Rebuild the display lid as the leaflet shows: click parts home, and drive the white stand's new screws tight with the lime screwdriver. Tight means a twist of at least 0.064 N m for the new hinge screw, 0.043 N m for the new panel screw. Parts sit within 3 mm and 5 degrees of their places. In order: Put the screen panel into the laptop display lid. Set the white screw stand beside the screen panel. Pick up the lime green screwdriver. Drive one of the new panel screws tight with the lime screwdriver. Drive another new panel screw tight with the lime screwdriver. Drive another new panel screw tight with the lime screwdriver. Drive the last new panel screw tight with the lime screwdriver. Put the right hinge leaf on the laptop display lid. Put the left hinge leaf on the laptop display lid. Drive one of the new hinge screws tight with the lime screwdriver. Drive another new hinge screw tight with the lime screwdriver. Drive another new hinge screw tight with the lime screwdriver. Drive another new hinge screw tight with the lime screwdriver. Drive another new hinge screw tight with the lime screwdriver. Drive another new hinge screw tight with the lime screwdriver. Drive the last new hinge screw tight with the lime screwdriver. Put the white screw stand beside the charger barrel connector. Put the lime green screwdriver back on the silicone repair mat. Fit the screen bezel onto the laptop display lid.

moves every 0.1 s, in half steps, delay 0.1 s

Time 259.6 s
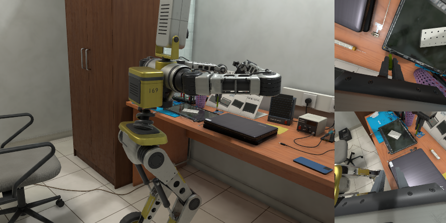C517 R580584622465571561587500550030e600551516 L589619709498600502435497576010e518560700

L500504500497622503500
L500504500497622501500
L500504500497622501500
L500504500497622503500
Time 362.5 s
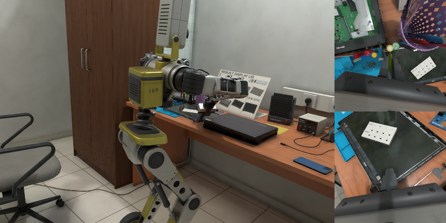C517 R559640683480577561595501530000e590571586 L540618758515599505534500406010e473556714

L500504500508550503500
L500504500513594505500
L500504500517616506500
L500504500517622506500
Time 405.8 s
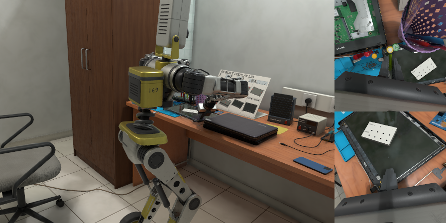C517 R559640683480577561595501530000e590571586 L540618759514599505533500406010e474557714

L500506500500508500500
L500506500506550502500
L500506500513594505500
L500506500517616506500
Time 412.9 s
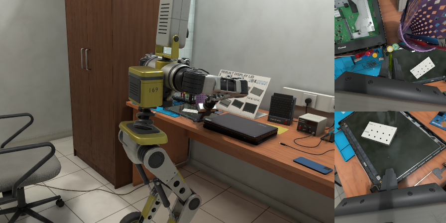C517 R559640683480577561595501530000e589570586 L540617759514599505534500406010e474557714

L500508500
L500506500
L500506500
L500504500500508500500
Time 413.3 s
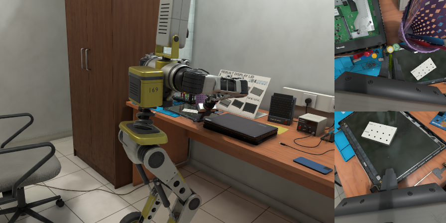C517 R559640683480577561595501530000e589570586 L540618759515599505534500406010e474557714

L500506500506550502500
L500506500513594505500
L501506498516616508500
L501506498516620508500
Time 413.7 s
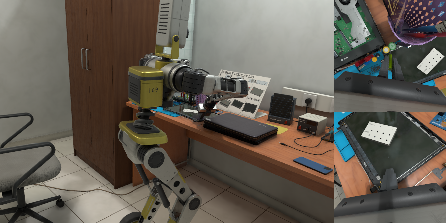C517 R559640683480577561595501530000e589570586 L540618759515599505489507401010e474558714

L500506500517620506500
L498506499517620506500e497498501
L498506499517620506500
L498506499516622508500
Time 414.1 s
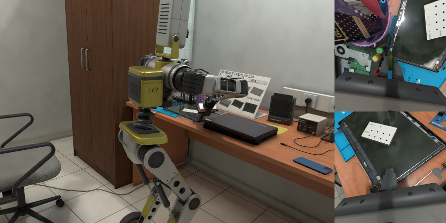C517 R559640683480577561595501530000e589570586 L540618758515599505416516448010e474558714

L498506499516622508500
L498506499516620508500
L498506499517620506500
L498506499517620506500
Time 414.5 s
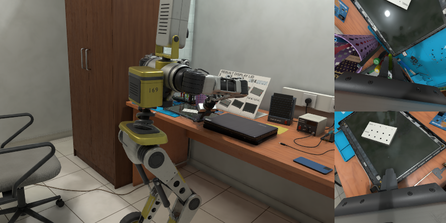C517 R559640683480577561595501530000e589570586 L540618758515599505407512534010e474558714

L498506499518620509500e500496500
L497506501518622509500
L497506501516622508500
L496506501516620508500
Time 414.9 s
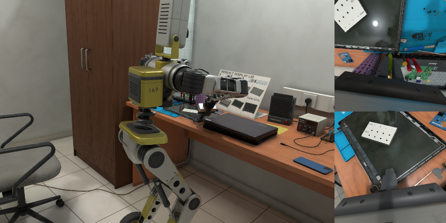C517 R559640683480577561595501530000e589570586 L540618758515599505469500595010e474558714

L497506501518620509500
L497506501518620509500
L497506503518620509500
L497506503518620509500
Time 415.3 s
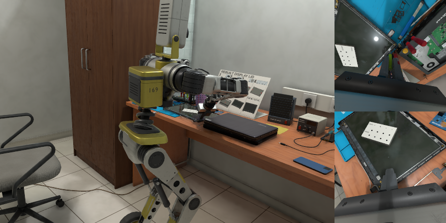C517 R559640683480577561595501530000e589570586 L540618758515599505554488583010e473559714

L497506503518620509500e502498501
L497506503518620509500
L497506503518620509500
L497506501518620509500
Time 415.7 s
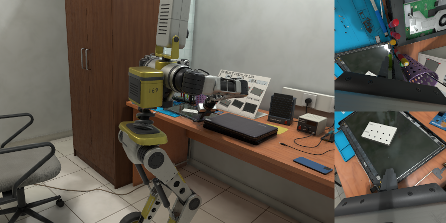C517 R559640683480577561595501530000e590570586 L540618759515599505598484509010e474559714

L497506501518620509500
L499506502516612508500
L499506502511572506500
hold
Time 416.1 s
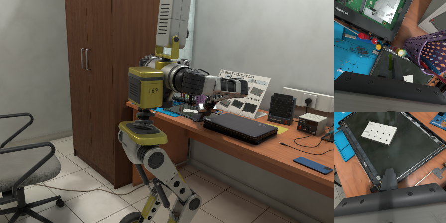C517 R559640683480577561595501530000e590570586 L540618759515599505573492432010e474559714

hold
L497506501
hold
hold
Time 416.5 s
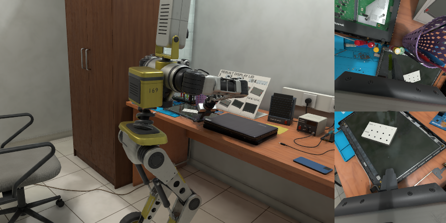C517 R559640683480577561595501530000e590570586 L540618759515599505570493429010e474559714

L497500501
L497494501497492501500
L500492500492452499500e502490501
L503492499487406495500e501488503
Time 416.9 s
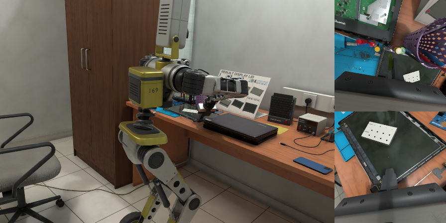C517 R559640683480577561595501530000e590570586 L540617759514599504580491440010e474559714

L500492500485386495500
L500492500483382494500
L500492500483380494500
L500494500483380494500
